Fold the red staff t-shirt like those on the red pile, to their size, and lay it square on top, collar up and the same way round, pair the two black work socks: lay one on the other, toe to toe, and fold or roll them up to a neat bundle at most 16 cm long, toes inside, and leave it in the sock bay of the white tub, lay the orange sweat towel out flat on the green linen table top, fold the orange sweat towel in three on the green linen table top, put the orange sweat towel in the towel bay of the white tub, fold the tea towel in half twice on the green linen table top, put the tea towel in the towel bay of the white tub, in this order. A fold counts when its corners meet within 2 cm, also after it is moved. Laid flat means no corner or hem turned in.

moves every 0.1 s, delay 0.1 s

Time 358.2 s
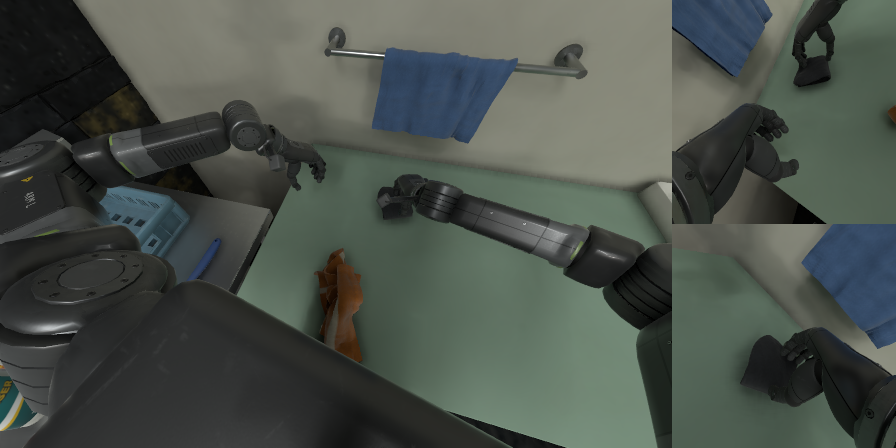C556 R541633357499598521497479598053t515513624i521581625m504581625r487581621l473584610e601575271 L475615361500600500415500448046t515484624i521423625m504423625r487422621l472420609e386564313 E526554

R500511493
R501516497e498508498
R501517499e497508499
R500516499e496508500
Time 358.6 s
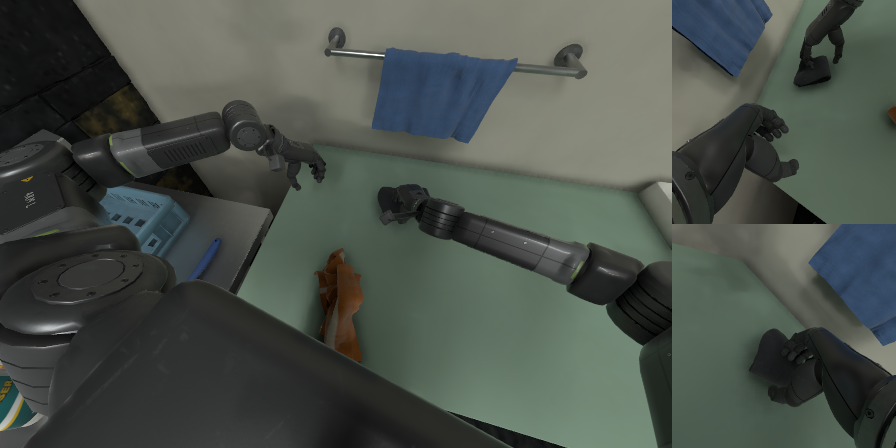C556 R541638354499597524493476597054t515513624i521581625m504581625r487581621l473584610e603579268 L475615361500600500415500448046t515484624i521423625m504423625r487422621l472420609e386564313 E526554

R500511499
R500507499
hold
hold
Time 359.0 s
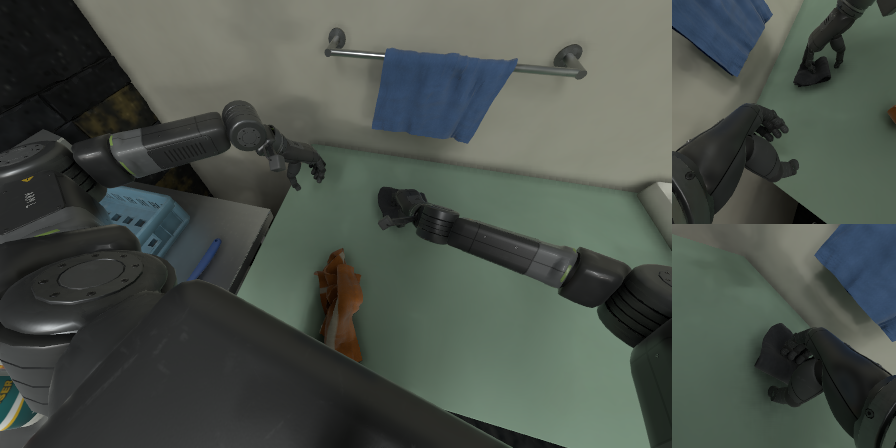C556 R541642354499597524493476597054t515512624i521581625m504581625r487582621l473584610e602581268 L475615361500600500415500448046t515484624i521423625m504423625r487422621l472420609e386564313 E526554

hold
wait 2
R501504499504500500500t500502500i500498500m500498500r500498500l500499500
R501504500506500501500t501506500i500497500m500499500r500494500l500494500
R501504500507500501500t501516499i500493500m500496500
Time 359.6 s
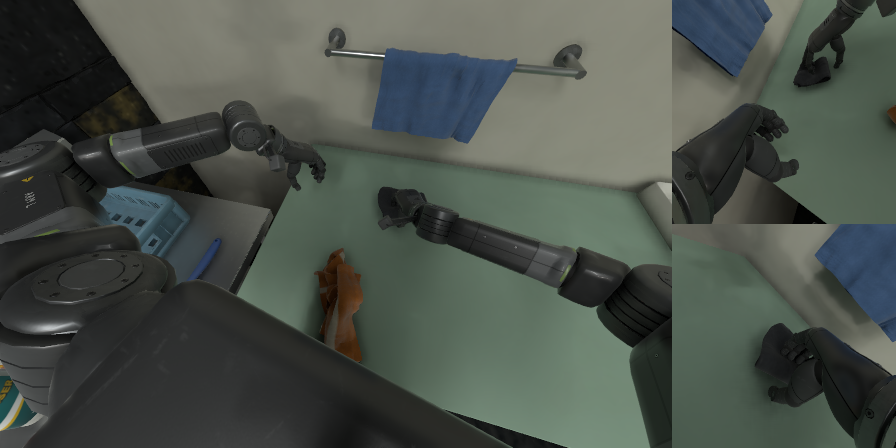C556 R541642354499597525493475596054t515512624i521581625m504581625r487581621l473583610e602581268 L475615361500600500415500448046t515484624i521423625m504423625r487422621l472420609e386564313 E526554

R501505502505500501500t502520497i500491499m500496499
R501504503505500500500t502525495i499486498m501492499r500496500l500497500
R500501502504500500500i499488498m501492499r500494500l500495500
R500501500504500500500i500490498m500492499r500494500l500494500
